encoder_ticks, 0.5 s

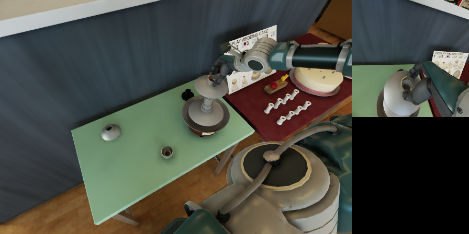R joints 56 111 -80 112 69 -26 67, 401 -512 324, 24 28 -93, 76 -65 0, 40, tips 15 19 124, 24 74 125, 7 74 125, -10 42 56, -22 42 51. Torso joints 812. Base. Head -41 54. Camera 105 -55 784, 45 -38 -81, -65 -76 0
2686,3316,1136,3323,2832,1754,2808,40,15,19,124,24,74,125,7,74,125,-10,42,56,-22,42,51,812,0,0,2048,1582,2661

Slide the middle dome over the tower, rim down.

2688,3297,1097,3312,2768,1780,2859,25,17,38,120,23,66,124,6,64,123,-11,42,57,-22,41,51,812,0,0,2048,1583,2661
